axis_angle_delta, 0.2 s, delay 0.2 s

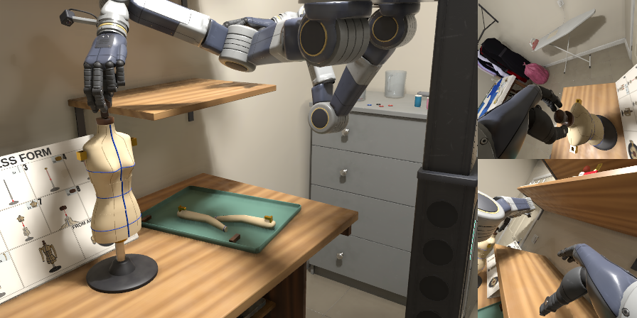R 484 -98 465, 38 55 -74, 57 49 66, 96, tips 15 -12 123, 21 106 124, 4 106 125, -13 107 122, -28 104 102. L 499 394 395, -1 -1 -100, 48 -88 0, 37, tips 15 -21 125, 24 -73 125, 6 -73 126, -10 -40 66, -21 -39 60. Base. Camera -227 1043 560, 51 -81 -30, -85 -52 -3

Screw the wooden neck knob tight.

right position: 0.0 0.1 0.0
left position: 0.0 0.1 0.1; rotation: 0.02 -0.01 1.00 20.2; gripper: 2.3; thumb: 0.0 -0.8 0.0; index: 0.0 0.6 0.0; middle: 0.0 0.8 0.0; ring: 0.0 0.0 0.0; little: 0.0 0.0 0.0
